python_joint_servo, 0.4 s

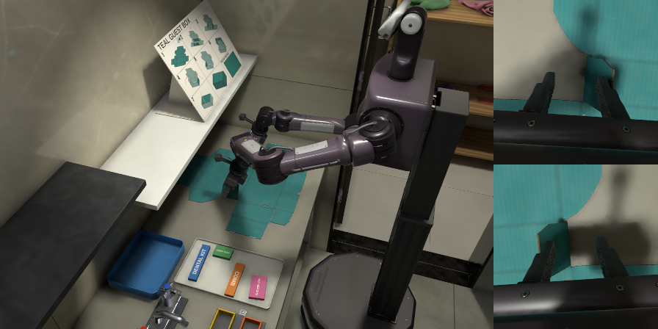R joints 16 -1 -13 80 6 -74 4, 606 -138 69, 37 2 -93, 5 -100 0, 50. L joints 75 26 -104 76 -52 -26 139, 593 124 71, 37 2 -93, 5 -100 0, 50. Torso joints 828. Base. Camera 52 1225 1276, 29 -69 -66, -93 -37 -2
right.servo_j([0.280, -0.022, -0.226, 1.399, 0.105, -1.294, 0.072])
right.gripper.move(0.050)
left.servo_j([1.311, 0.456, -1.819, 1.335, -0.913, -0.448, 2.424])
left.gripper.move(0.050)
torso.move(0.828)
base.move(0.000, 0.000, 0.000)

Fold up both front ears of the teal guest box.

right.servo_j([0.083, 0.048, -0.138, 1.654, 0.070, -1.352, 0.029])
left.servo_j([1.320, 0.680, -1.858, 1.631, -0.923, -0.558, 2.478])
